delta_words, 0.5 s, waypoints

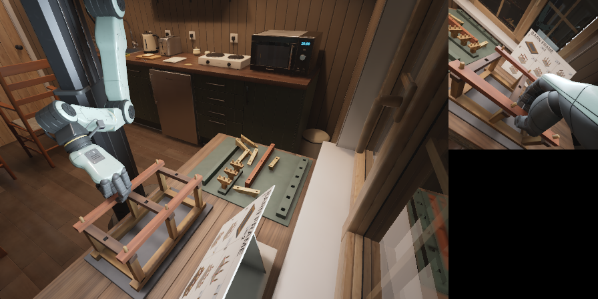R -329 472 449, -2 100 -6, 87 -1 -49, 16, tips 20 37 148, 31 72 150, 9 72 149, -14 46 71. Base. Camera 594, -1 57 82, 100 2 0

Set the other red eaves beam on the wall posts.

R down 2 tipaway 0 open 2t500499500i500501500m500501500r500500500 B500500500
